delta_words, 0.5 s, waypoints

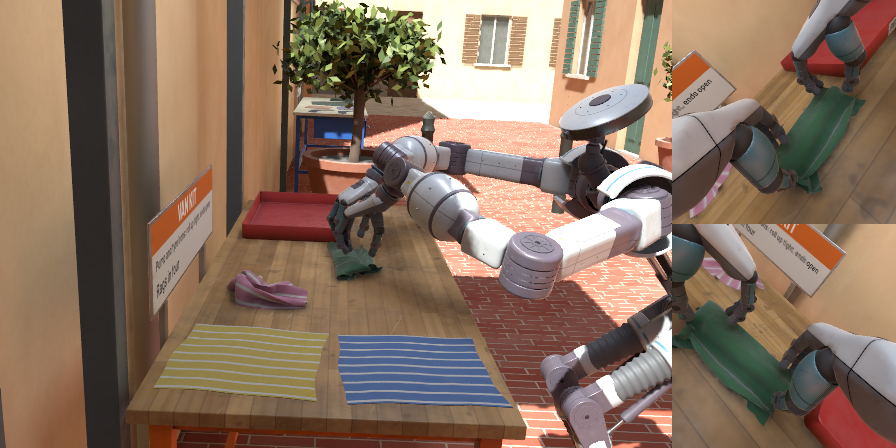R 69 544 1968, -3 100 -1, -94 -3 -34, 43, tips 21 27 153, 30 90 154, 6 91 154. L 91 541 1792, -1 100 -1, 92 1 -39, 50, tips 21 -23 153, 30 -93 155, 6 -94 154. Base. Camera 1459, 1 26 97, 100 -4 0

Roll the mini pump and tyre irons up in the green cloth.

R right 14 away 4 cw 2 tipleft 1 close 5t500503499i500498500m500498500 L right 12 near 3 cw 17 close 1t500500500i500500500m500499500 B500500500
